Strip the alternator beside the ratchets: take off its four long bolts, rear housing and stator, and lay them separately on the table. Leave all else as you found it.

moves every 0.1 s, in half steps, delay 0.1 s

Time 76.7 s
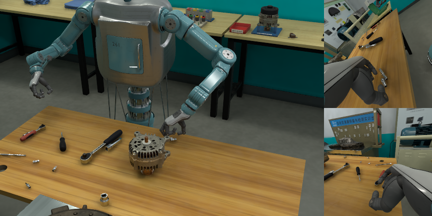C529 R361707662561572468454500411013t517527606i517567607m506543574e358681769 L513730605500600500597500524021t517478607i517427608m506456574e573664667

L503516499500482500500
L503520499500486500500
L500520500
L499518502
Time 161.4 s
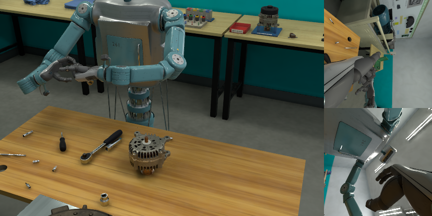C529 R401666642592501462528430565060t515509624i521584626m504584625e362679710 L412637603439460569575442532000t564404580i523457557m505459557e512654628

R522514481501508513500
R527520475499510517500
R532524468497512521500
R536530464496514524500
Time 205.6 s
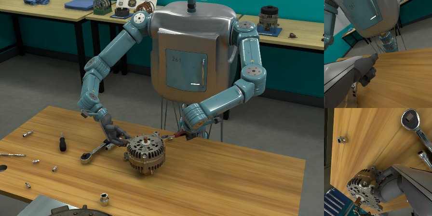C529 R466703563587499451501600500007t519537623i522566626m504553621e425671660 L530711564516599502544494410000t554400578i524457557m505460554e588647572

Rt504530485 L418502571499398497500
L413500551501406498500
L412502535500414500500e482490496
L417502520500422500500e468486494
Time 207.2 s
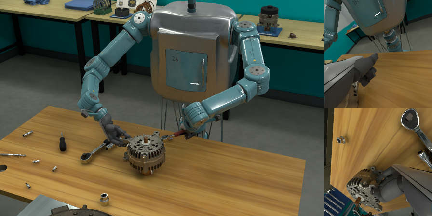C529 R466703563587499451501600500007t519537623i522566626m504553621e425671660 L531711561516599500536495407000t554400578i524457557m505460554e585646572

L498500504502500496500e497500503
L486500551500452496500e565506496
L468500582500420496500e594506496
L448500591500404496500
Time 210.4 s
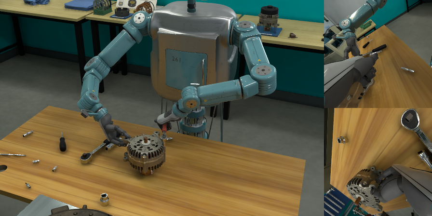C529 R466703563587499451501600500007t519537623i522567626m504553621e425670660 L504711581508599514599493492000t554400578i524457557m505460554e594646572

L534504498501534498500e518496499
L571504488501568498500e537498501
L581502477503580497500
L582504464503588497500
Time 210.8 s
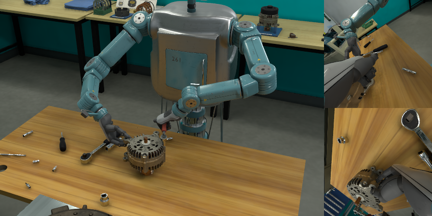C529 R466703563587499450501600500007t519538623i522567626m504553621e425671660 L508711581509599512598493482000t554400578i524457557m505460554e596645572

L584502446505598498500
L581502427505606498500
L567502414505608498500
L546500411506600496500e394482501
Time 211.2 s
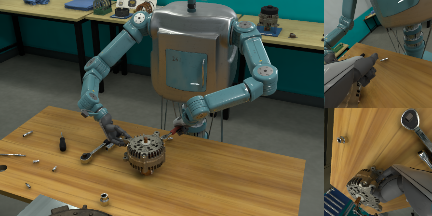C529 R466703563587499451501600500007t519538623i522567626m504553621e425671660 L525711570515599505565494425000t554400578i524457557m505460554e595647573

L526500417504586495500e383480507
L513500438503562497500e401488515
L502500470503532497500e443496514
Le476498509
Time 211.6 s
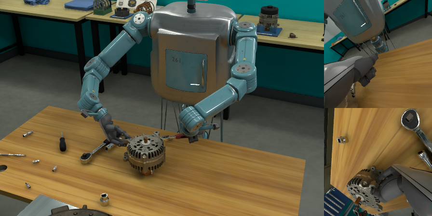C529 R466703563587499450501600500007t519537623i522567626m504553621e425671660 L532711554515599497512496401000t554400578i524457556m505460554e575644573

hold
hold
L494500528499474497500
L487500558499446497500
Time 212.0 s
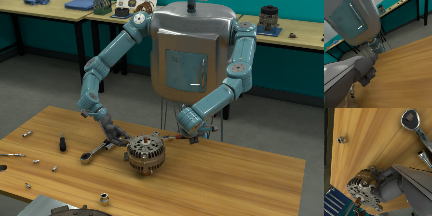C529 R466703563587499450501600500007t519538623i522567626m504553621e425671660 L533711552516599497508496400000t554400578i524457556m505460554e572644574

L473500580501422498500
L454502589501406498500e592504500
L435502587499398497500e573500504
L418502575501396498500e545492503
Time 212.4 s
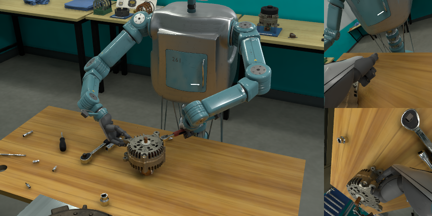C529 R466703563587499451501600500007t519538623i522567626m504553621e425671660 L527711567516599503556494417000t554400578i524457557m505460554e592645572

L415504556501404498500
L416504537501414498500
L420502521501424498500
L426504508500430500500
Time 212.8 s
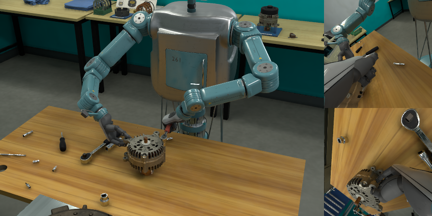C529 R466703563587499450501600500007t519538623i522567626m504553621e425671660 L510711580511599512596493474000t554400578i524457557m505460554e596643572

L457504503
L512504499501514498500
L559502491502556496500
L578502482501576498500e539522506
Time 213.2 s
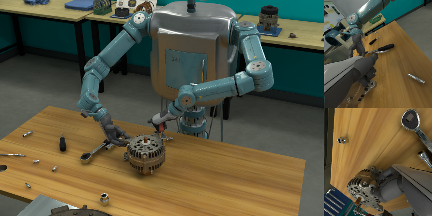C529 R466703563587499450501600500007t519538623i522567626m504553621e425671660 L502711582507599515600493499000t554400578i524457557m505460554e592641571

L582502469503586499500e526530510
L586502451503596497500e501522507
L582500434505604498500e469506501
L571500420505606498500e435498497
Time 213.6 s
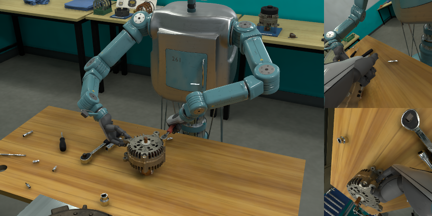C529 R466703563587499451501600500007t519538623i522567626m504553621e425670660 L519711576514599508583493444000t554400578i524457557m505460554e597645573

L554500408505604498500e405492501
L535500413503592497500
Rt503530484 L517500433503570497500
L501498487502516496500
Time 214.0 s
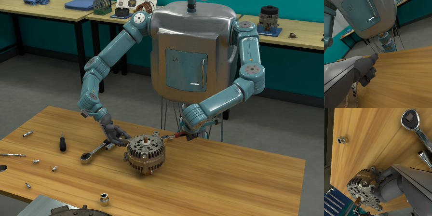C529 R466703563587499450501600500007t519538623i522567626m504553621e425670660 L532711558516599499526495404000t554400578i524457557m505460554e581645572

L489498539500464496500
L473498575500426496500e593502493
L454502587499408497500e593502498
L437502586499400497500e574502502
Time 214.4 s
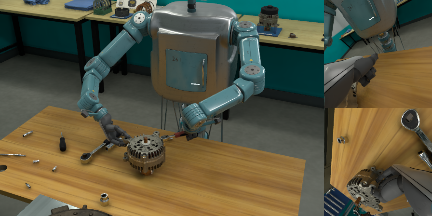C529 R466703563587499451501600500007t518538623i522567626m504553621e425670660 L530711563516599501541494409000t554400578i524457557m505460554e587645572

L421500574501398498500e545498503
L414502555501404498500
L415502538501414498500
L418502522500422500500
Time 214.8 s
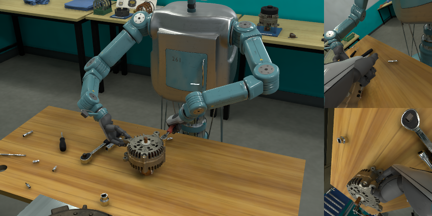C529 R466703563587499451501600500007t518538623i522567626m504553621e425671660 L515711578513599510591493459000t554400578i524457557m505460554e597645572

L425504510498430499500
hold
L513502499501516498500
L558502493503556499500
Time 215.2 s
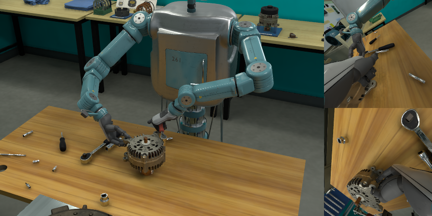C529 R466703563587499450501600500007t518538623i522567626m504553621e425670660 L501711581507599514600493505000t554400578i524457557m505460554e591643571

L577502484503576499500e539520506
L580502473503584499500e525526509
L585500453505596498500
L584500435505604498500
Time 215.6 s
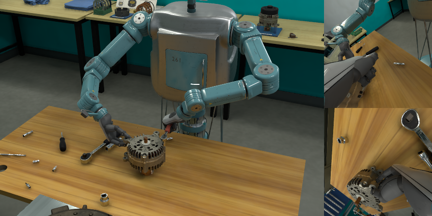C529 R466703563587499450501600500007t518538623i522567626m504553621e425671660 L515711578512599510591493459000t554400578i524457557m505460554e598646573

L572500418505608498500
L554500410505604498500
L533500416505590498500
L516500435503568497500
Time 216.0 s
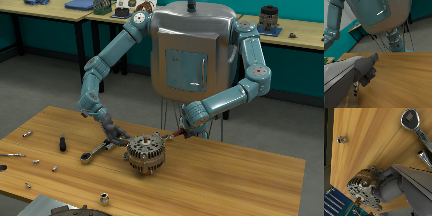C529 R466703563587499451501600500007t518538623i522567626m504553621e425670660 L530711562516599501540495409000t554400578i524457557m505460554e587646573

L502498486502518496500e472490503
L489500539500466496500e549494494
L474500576500426496500
L455498590502408496500
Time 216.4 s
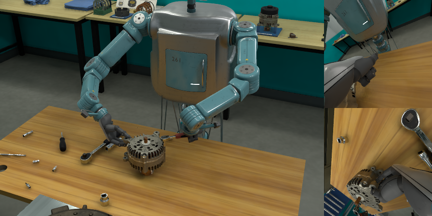C529 R466703563587499450501600500007t518538623i522567626m504553621e425671660 L532711558516599499526494404000t554400578i524457557m505460554e582645572

L434500589501398498500
L418502575499396497500e545498503
L414500555501404498500e513490499
L418504536500416500500e488488497
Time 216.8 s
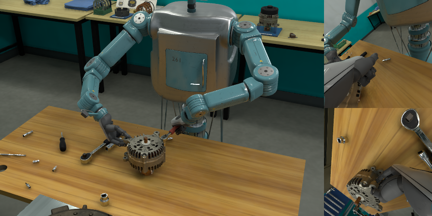C529 R466703563587499451501600500007t518538623i522567626m504553621e425671660 L519711576514599508583492445000t554400578i524457557m505460554e597646573

L420502521500424500500e471488496
L425504510500430500500
L456504504
L513502499501514498500
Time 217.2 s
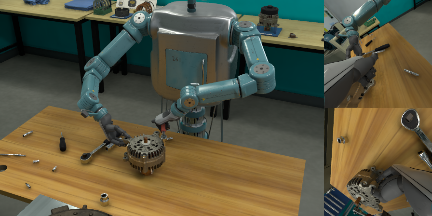C529 R466703563587499450501600500007t518538623i522567626m504553621e425670660 L502711581507599514600493499000t554400578i524457557m505460554e592644572

L558502493501556498500
L575502483503576499500
L580500473505584498500e523526508
L587500453505596498500e501524507
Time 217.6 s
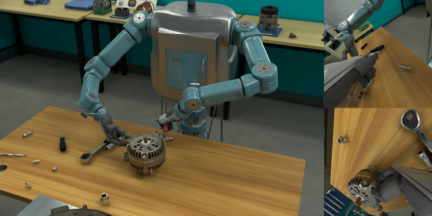C529 R466703563587499450501600500007t518538623i522567626m504553621e425670660 L510711580510599512596493473000t554400578i524457557m505460554e597644572

L584500435505604498500e469510501
L572500418505608498500e434492496
L554500410505604498500e404486499
L535500413505592498500
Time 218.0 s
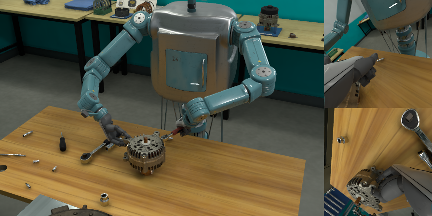C529 R466703563587499450501600500007t518538623i522567626m504553621e425670660 L527711567516599503556494418000t554400578i524457557m505460554e592647573

L516500435503568497500
L501500487502516496500
L488500541500464496500
L473500574500428496500e592506495
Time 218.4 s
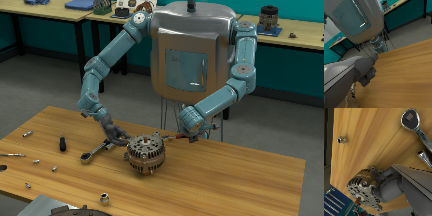C529 R466703563587499451501600500007t518538623i522567626m504553621e425670660 L532711555516599498517495402000t554400578i524457556m505460554e577646573

L454502589501408498500e592508500
L434502589501398498500e575508505
L418502575501396498500e544504504
L414504555501404498500e513498499
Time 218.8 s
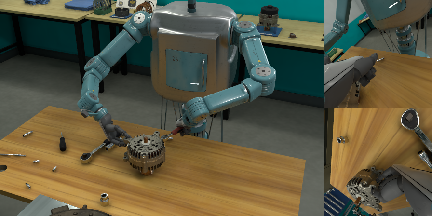C529 R466703563587499451501600500007t518538623i522567626m504553621e425670660 L524711572515599506571493430000t554400578i524457557m505460554e596647573

L416504537501412498500e488492497
L418504522501420498500
L425504510501430498500
L464504501500468500500
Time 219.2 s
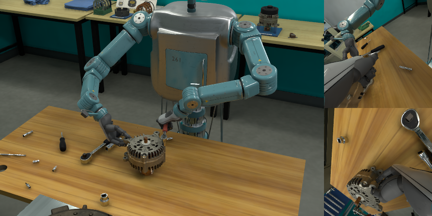C529 R466703563587499451501600500007t518538623i522567626m504553621e425670660 L506711581509599513599493488000t554400578i524457557m505460554e595646572

L519504497500520500500
L563504491501560498500
L579502481503578497500
L585502468503588497500
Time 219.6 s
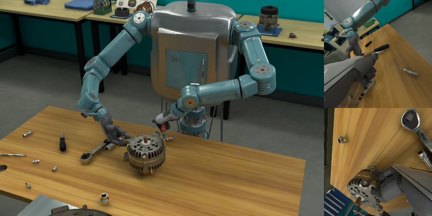C529 R466703563587499450501600500007t518538623i522567626m504553621e425670660 L507711581509599513599493485000t554400578i524457557m505460554e595645572

L587500449505598498500
L582502429505606498500e461498498
L569500415505608498500e427490496
L552502409505602498500e400486499
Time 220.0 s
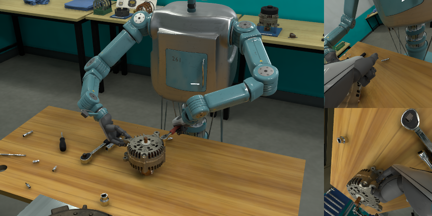C529 R466703563587499451501600500007t518538623i522567626m504553621e425670660 L525711571515599506568494427000t554400578i524457557m505460554e595647573

L531502417505588498500e387486506
L514500434503568497500e395490514
L504500462502538496500e433496514
L500500489502514496500e472498509
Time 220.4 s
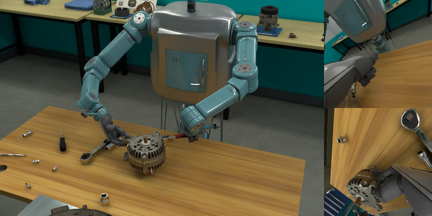C529 R466703563587499450501600500007t518538623i522567626m504553621e425671660 L532711554515599498513496401000t554400578i524457556m505460554e576644573

L498500499
hold
hold
L494502528501474498500
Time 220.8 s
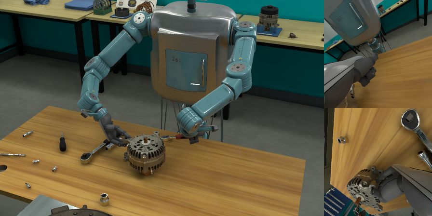C529 R466703563587499450501600500007t518538623i522567626m504553621e425671660 L533711552516599497507496400000t554400578i524457556m505460554e572644574

L487502558499446497500
L473502580499422497500
L454502589499406497500e595506499
L434502589501396498500e574498501
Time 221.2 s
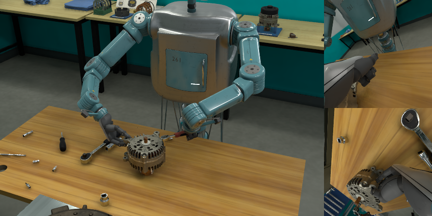C529 R466703563587499451501600500007t518538623i522567626m504553621e425671660 L530711562516599501540494408000t554400578i524457557m505460554e587645572

L420504576501396498500e543494502
L414504555501404498500e512490499
L416502537501414498500e486486496
L422504522501424498500e469484495
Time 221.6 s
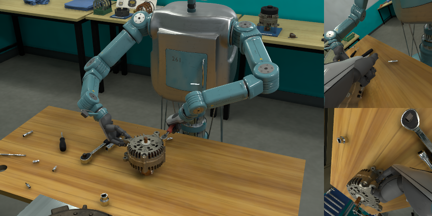C529 R466703563587499451501600500007t518538623i522567626m504553621e425670660 L515711578513599510591493459000t554400578i524457557m505460554e597644572

L425504510500430500500
hold
L512504499501514498500
L558504493501556498500
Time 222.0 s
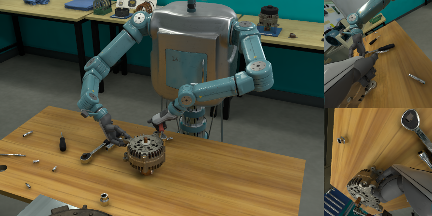C529 R466703563587499450501600500007t518538623i522567626m504553621e425670660 L500711582506599515600493504000t554400578i524457557m505460554e591641571

L578502482503576499500e541524507
L584502470503586499500e527530508
L587502453503596497500e502520505
L582502434505604498500e469504501
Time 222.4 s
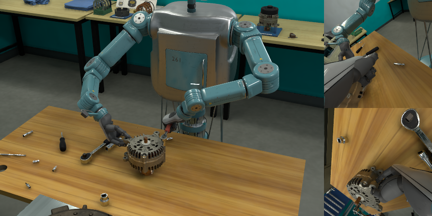C529 R466703563587499450501600500007t518538623i522567626m504553621e425671660 L515711578512599510591493459000t554400578i524457557m505460554e598645572

L571500420505606498500
L554500408505604498500
L535500413505592498500
L516500435503568497500
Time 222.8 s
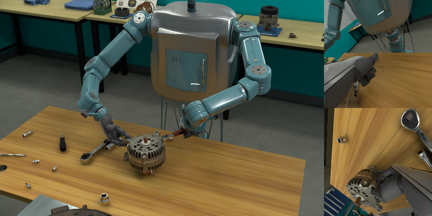C529 R466703563587499451501600500007t518538623i522567626m504553621e425670660 L530711562516599501540495409000t554400578i524457557m505460554e587645572

L501500487502516496500
L489498539500464496500e553498495
L473500574499428497500e594500492
L454502587499408497500e595504499
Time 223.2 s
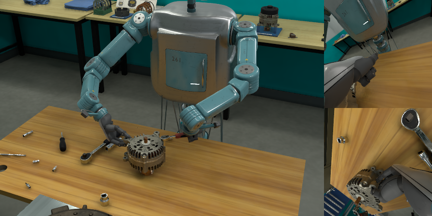C529 R466703563587499451501600500007t518538623i522567626m504553621e425670660 L532711558516599499526495404000t554400578i524457557m505460554e581645573

L435502587499398497500e575504503
L420502576501396498500e545500503
L415502556501404498500e513494499
L416502537501414498500e486488496
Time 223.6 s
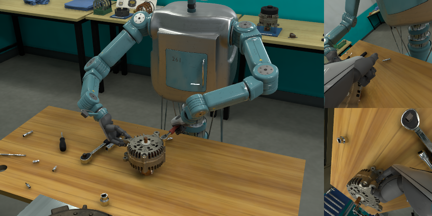C529 R466703563587499450501600500007t518538623i522567626m504553621e425671660 L519711576514599508583493444000t554400578i524457557m505460554e597645572

L420504521500424500500e469486495
L425504510500430500500
hold
L512502499501514498500
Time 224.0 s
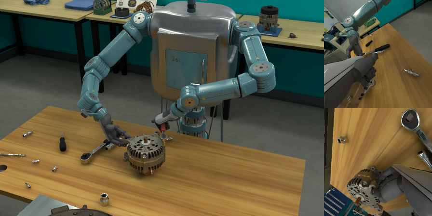C529 R466703563587499450501600500007t518538623i522567626m504553621e425670660 L502711581507599514600493499000t554400578i524457557m505460554e592643572

L558502493501556498500
L578502482501576498500
L581502471503584499500e525528509
L585500453505596498500
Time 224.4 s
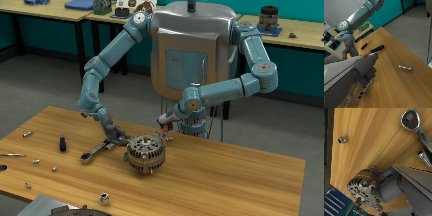C529 R466703563587499450501600500007t518538623i522567626m504553621e425671660 L510711580510599512596493473000t554400578i524457557m505460554e596643572

L584500435505604498500
L572500418505608498500
L554500410505604498500
L534500414505590498500
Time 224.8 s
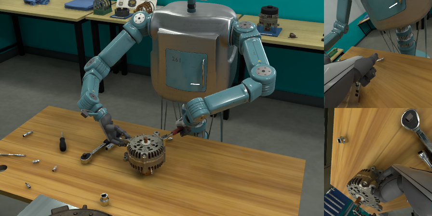C529 R466703563587499451501600500007t518538623i522567626m504553621e425671660 L527711567516599503556494417000t554400578i524457557m505460554e592647573

L516498435503568497500
L502498486502518496500e472490503
L490500537500466496500e551494494
L474500576500426496500e592506495
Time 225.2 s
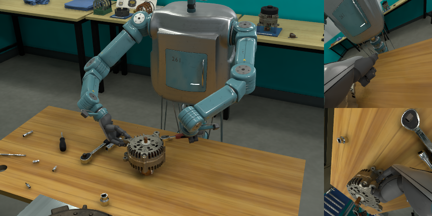C529 R466703563587499451501600500007t518538623i522567626m504553621e425671660 L532711555516599498516495401000t554400578i524457556m505460553e577645573

L454500589499406497500e594510501
L435500587499398497500e575506505
L421500574501398498500e545500503
L414502555501404498500e513494499
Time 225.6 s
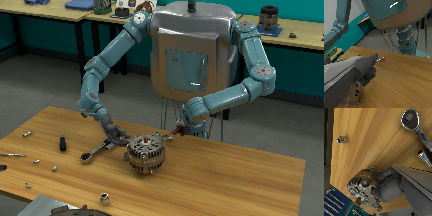C529 R466703563587499451501600500007t518538623i522567626m504553621e425671660 L524711572516599505571492430000t554400578i524457557m505460554e596646573

L413504538500412500500e488490497
L416502521500420500500
L425504510500430500500
L463504503500468500500
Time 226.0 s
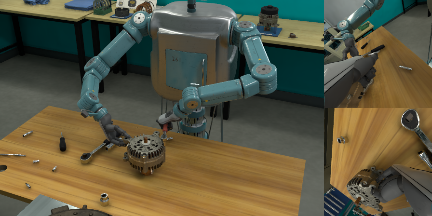C529 R466703563587499451501600500007t518538623i522567626m504553621e425670660 L506711581509599513599492488000t554400578i524457557m505460554e594645572

L518500499503520499500
L561502492503558499500
L576500482503576499500
L582500469503586499500e523524508
